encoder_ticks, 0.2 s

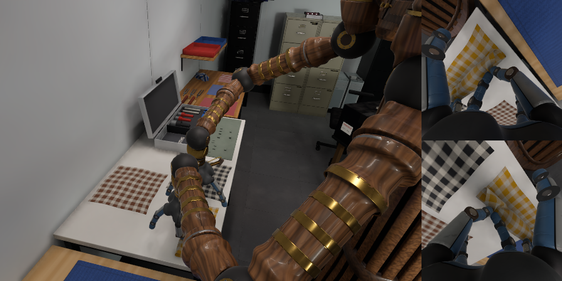R joints 34 60 -110 104 55 -80 -10, 531 -30 899, 0 0 -100, 1 100 0, 0, tips 0 -10 180, 116 0 177, 0 9 180, -116 0 177. L joints 53 54 -110 110 49 -86 -24, 530 140 900, 0 1 -100, 0 100 1, 0, tips 0 9 180, 116 0 177, 0 -9 179, -115 0 177. Torso joints 535. Base. Camera 363 699 1640, 14 -84 -53, -98 -20 6
2430,2732,791,3234,2679,1136,1930,0,0,-10,180,116,0,177,0,9,180,-116,0,177,2646,2662,791,3299,2603,1064,1769,0,0,9,180,116,0,177,0,-9,179,-115,0,177,535,0,0,2048

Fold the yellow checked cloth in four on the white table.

2427,2736,799,3223,2686,1137,1919,0,0,13,165,116,0,177,0,-22,158,-115,0,177,2638,2665,802,3288,2610,1065,1762,0,0,-14,165,115,0,177,0,23,157,-115,0,177,535,0,0,2048
